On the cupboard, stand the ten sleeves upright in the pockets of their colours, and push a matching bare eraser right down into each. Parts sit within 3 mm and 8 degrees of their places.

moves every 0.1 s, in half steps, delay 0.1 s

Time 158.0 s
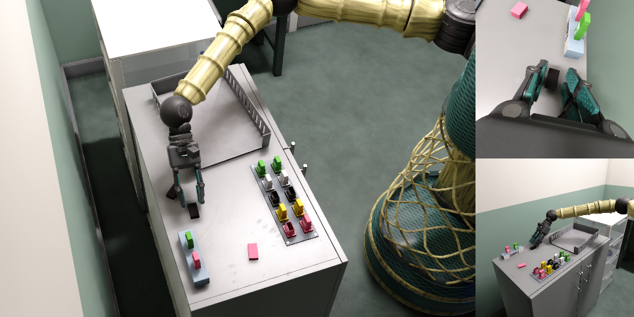C551 R474803462518570431403500475036e534739597

R503508499
hold
hold
R500498500500500500479
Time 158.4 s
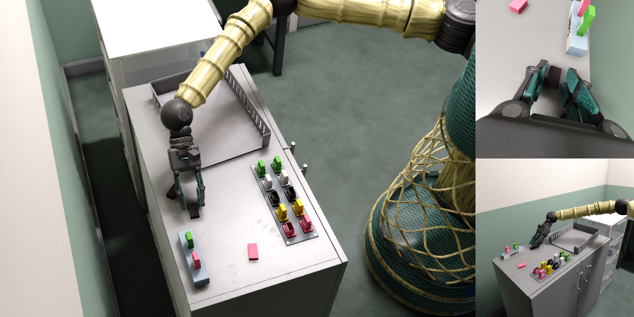C551 R474805462518570431403500475036e534740597

hold
R503500499
R503500499
hold
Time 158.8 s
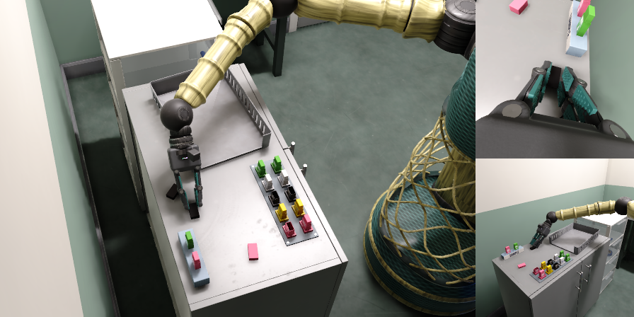C551 R474805462518570431403500475023e534740597

hold
R504488500501498503500
R513474500505494507500
R538464502514482521500
R561464505520470535500
